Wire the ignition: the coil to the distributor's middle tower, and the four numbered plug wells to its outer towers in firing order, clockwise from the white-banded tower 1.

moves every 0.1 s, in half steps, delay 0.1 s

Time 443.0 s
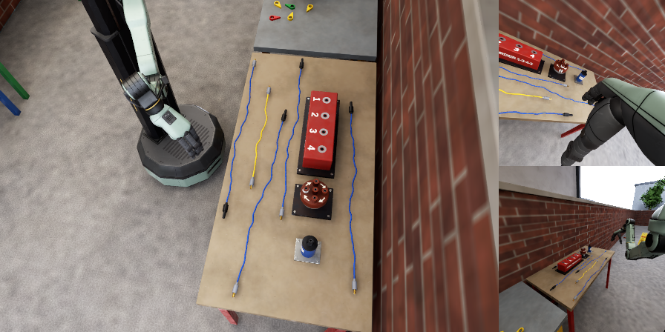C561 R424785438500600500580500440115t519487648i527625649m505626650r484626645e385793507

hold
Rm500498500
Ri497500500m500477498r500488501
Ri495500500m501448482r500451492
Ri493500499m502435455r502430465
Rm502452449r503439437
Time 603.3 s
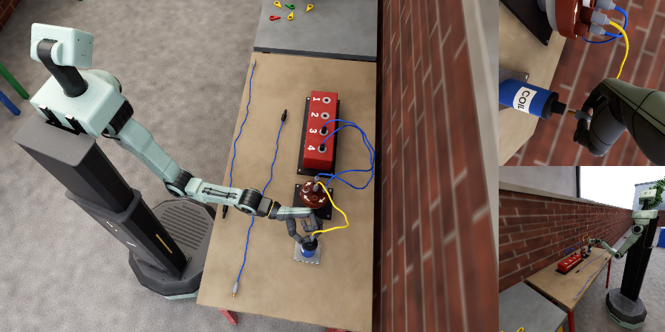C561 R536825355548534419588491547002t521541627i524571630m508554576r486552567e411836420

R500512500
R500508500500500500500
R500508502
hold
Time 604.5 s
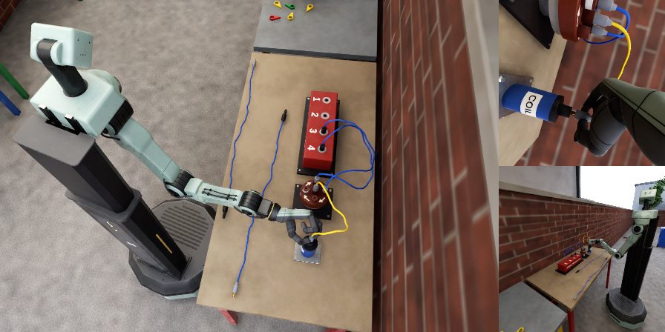C561 R536829355548537420588489547002t521542627i524571630m508554576r486552567e410836420

R495530497
R493536497
R495534497
hold
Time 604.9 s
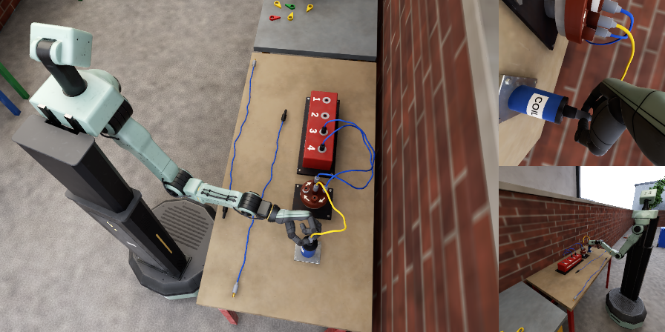C561 R535831355548536420587488547001t520543627i524572630m508554576r486552567e409836421

hold
hold
hold
R502510500
R504498501
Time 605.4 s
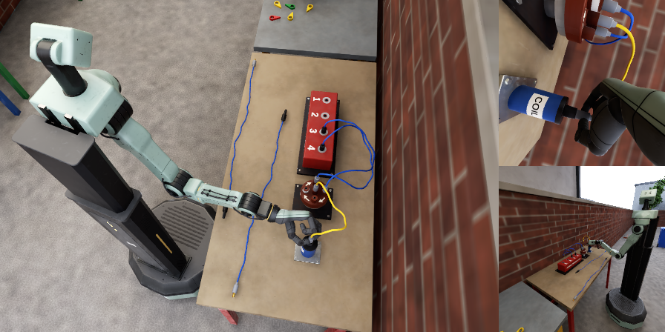C561 R535831355548536420587488547001t520543626i524572630m508554576r486552567e409836421

R504496501
hold
hold
hold
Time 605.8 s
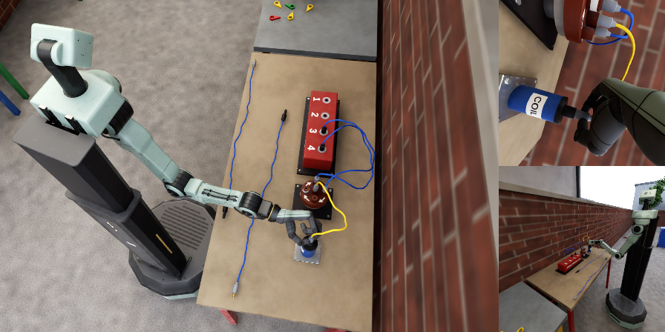C561 R536831355547537420588490547002t521542627i524572630m508554576r486552567e410836421

hold
Rt503516492i504482491
Rt500501500i500499500
Rt500499500i500500501
Ri500501500
Rt500501499
Rt500500499i500501499
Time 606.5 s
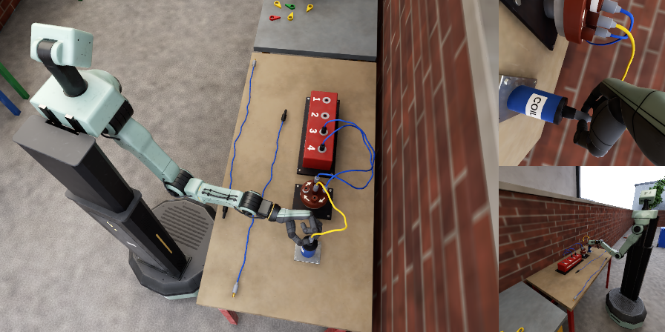C561 R536831356547537420588490547006t520539628i524573631m508554576r486552567e410836421

Rt500497500i499505499m500500501r500500501
Rt501493501i499508499m500499506r500498505
Rt502492501i499507500m500498509r500499506
Rt502495501i500503500m500498509r500499506
R497498505t501499501m500500507r500499506
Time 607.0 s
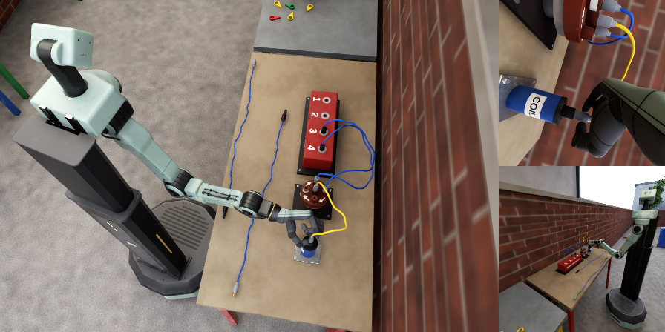C561 R536831355547537420588490547015t521533628i523580630m508553581r486550571e410836421

R490494518t500501500m500500505r500499505
R483492533500504498500r500498505
R474490546502510498500t500501500
R465490562506514497500
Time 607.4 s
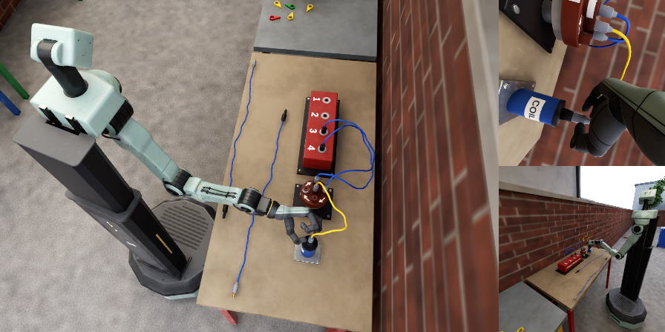C561 R534830359547537420588489546016t522532628i523581630m508552589r486549578e408837423

R453486578508514497500
R439482582514510496500
R428478575519504495500
R419476556526500498500
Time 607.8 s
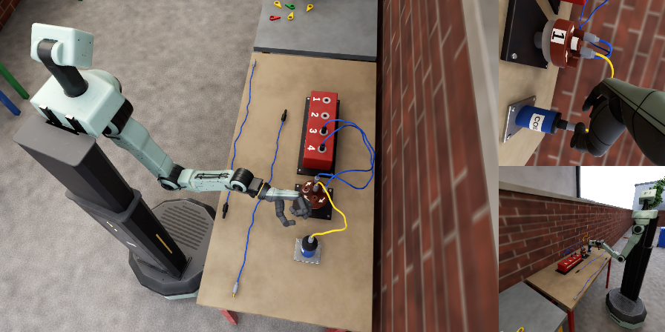C561 R524827375541541418591484537015t522532629i523581630m508552589r486548579e399841431

R414474531533500501500
R417472496531504502500
R423472459519510505500
R431476431505514505500
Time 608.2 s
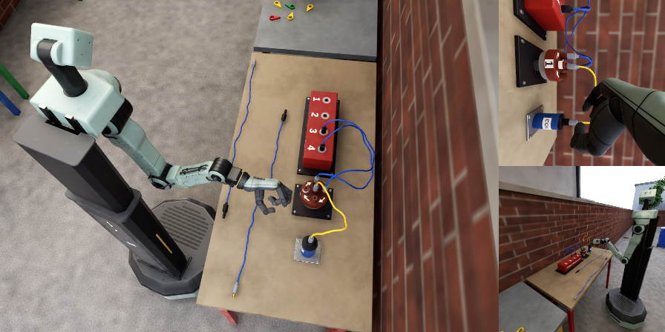C561 R505822382540557428591476532015t522532629i523581630m508552589r486548579e390844433

R443482415493518505500
R450490408484522504500
R456498405482526503500
R456512405486526502500
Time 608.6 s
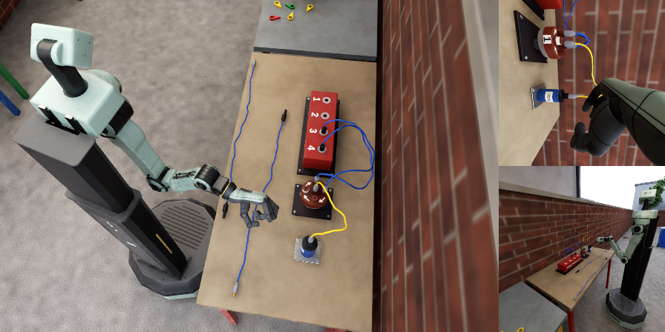C561 R492818365529556422595479521015t522532629i523581630m508552589r486548579e388844431

R456524407492528501500
R457538411500528502500
R458550419510526502500
R457560426519526503500
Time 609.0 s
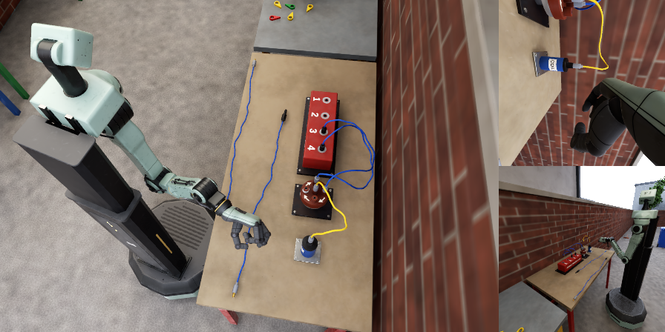C561 R482822345512552416598481503015t522532629i523581630m508552589r486548579e386844429

R458568431525524504500
R461574439527522506500
R464574447529522506500
R467572456529520506500
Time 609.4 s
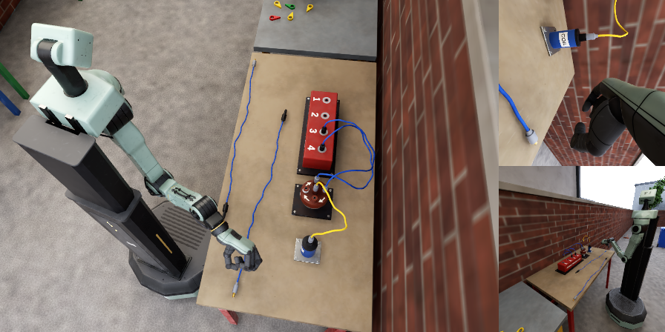C561 R472838330496567425597486482015t522532629i523581630m508552589r486548579e388843425

R473566466527516504500
R480556475521510503500
R488542486512504502500
R493524495504502501500
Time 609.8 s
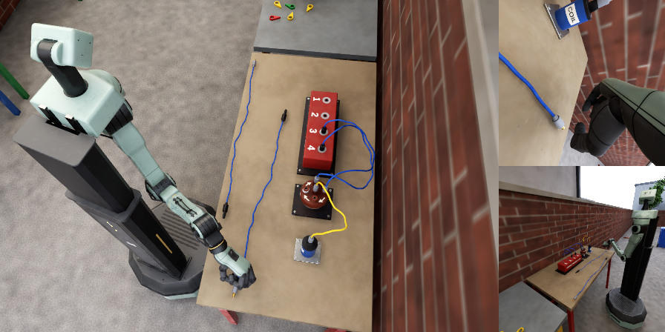C561 R465853323486580441595494468015t522532629i523581630m508552589r486548579e390842420

R498512498
R500504500500500500500
hold
hold
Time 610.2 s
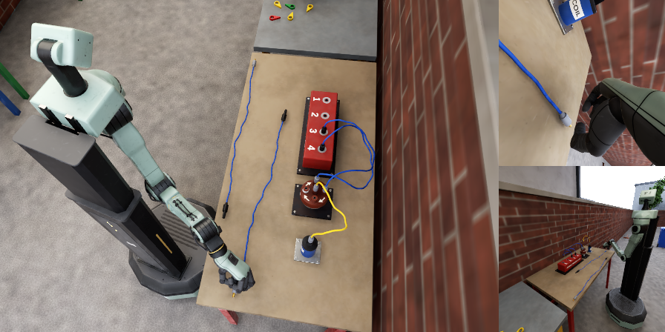C561 R464857322485581443594495467015t522532629i523581630m508552589r486548579e390842420

R500500500
hold
R500504500498498500500
R500512498494494503500
R497522496490490503500
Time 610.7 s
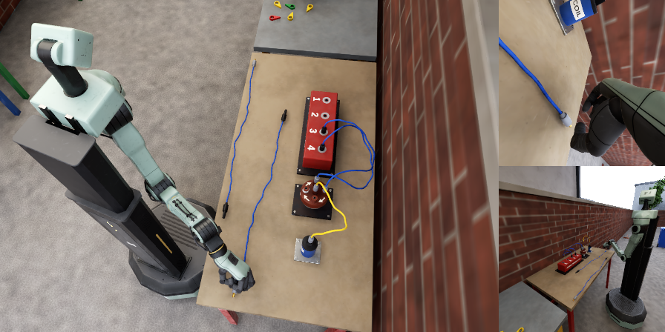C561 R464857322485580442595495469015t522532629i523581630m508552589r486548579e389842420

R498530498486488504500
R498534498488490502500
R500538498494494501500
R500534498498496500500
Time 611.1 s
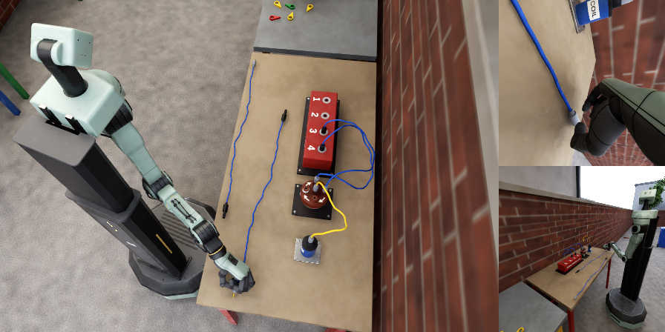C561 R464864321488575435597495476015t522532629i523581630m508552589r486548579e386843423

R500522500
R500510500
hold
hold
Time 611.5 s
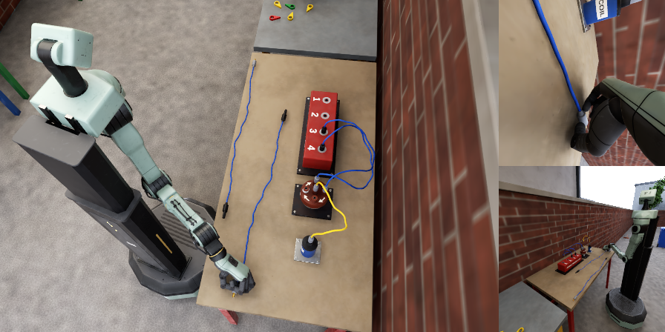C561 R464868321489574434597495477015t522533628i523581630m508552589r486548579e385844424

hold
Rt501503500i500497500
Rt501504500i500496500
Ri500496500
Rt500503500i500496500
Ri500496500
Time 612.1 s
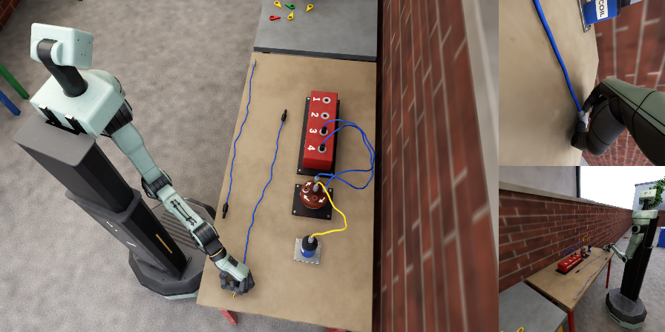C561 R464868321489574434597495477010t522536628i523577630m508552589r486548579e385844424

Ri500496500
Rt500502500i500496500
Rt501503500i501496500
Rt501504498i501495498
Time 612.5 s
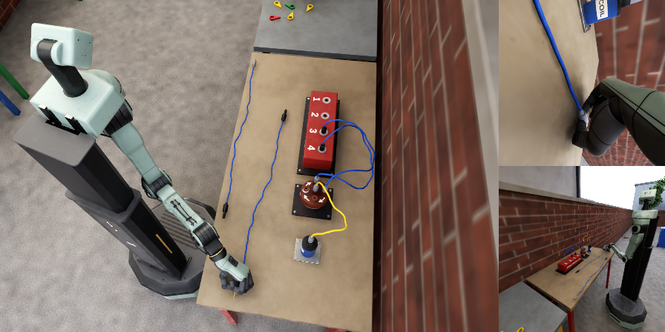C561 R464868321489574434597495477006t522537628i524573630m508552589r486548579e385844424

Rt502516492i503484491m500500497r500501497
Rt504527484i505475482m500499496r500500496
Rt503524486i505477485
R500494500t503522489i504479488m500500496r500500497
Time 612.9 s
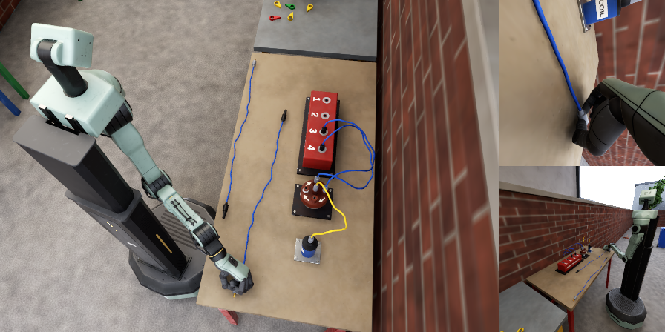C561 R464868321489574434597495477004t522539628i524572630m508552587r486549577e385844424

R500484500t502518491i503482490m500500496r500500497
R507468505t502514493i502485492m500500496r500500497
R516454514504502497500m500500496r500501497
R530450524513506492500m500500496r500501497
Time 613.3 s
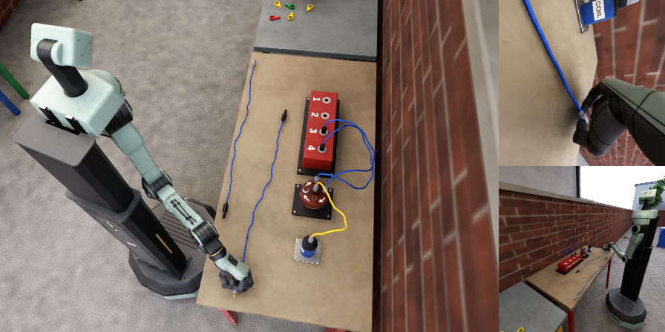C561 R465864321489574434597495477003t521540628i526572631m508551582r486549573e386843424

R543450532522508485500
R550454535526510482500m500501497r500501497
R552458539529510479500t503518491i504482489r500501497
R553460541529510479500t503515493i503485492
